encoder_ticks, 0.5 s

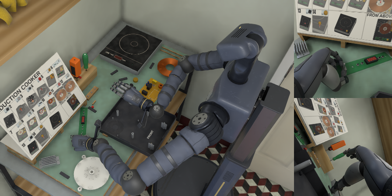R joints 50 7 -99 90 -41 -95 71, 550 35 940, 79 -36 -50, 61 36 71, 96, tips 15 -12 123, 21 106 124, 4 106 125, -13 107 122, -28 104 102. L joints 49 58 -83 87 11 -24 122, 610 308 836, 32 -51 -80, -86 -51 -3, 3, tips 18 -33 107, 20 -58 108, 6 -45 62, -11 -43 56, -22 -42 51. Torso joints 757. Base. Camera 26 934 2253, 24 -57 -79, -87 -48 8
2617,2129,922,3077,1577,964,2855,96,15,-12,123,21,106,124,4,106,125,-13,107,122,-28,104,102,2607,2710,1105,3039,2174,1779,3435,3,18,-33,107,20,-58,108,6,-45,62,-11,-43,56,-22,-42,51,757,0,0,2048

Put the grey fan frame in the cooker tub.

2618,2129,922,3077,1578,965,2855,96,15,-12,123,21,106,124,4,106,125,-13,107,122,-28,104,102,2594,2736,1107,3067,2175,1789,3435,0,18,-49,98,21,-43,99,6,-45,62,-11,-43,55,-22,-42,51,757,0,0,2048
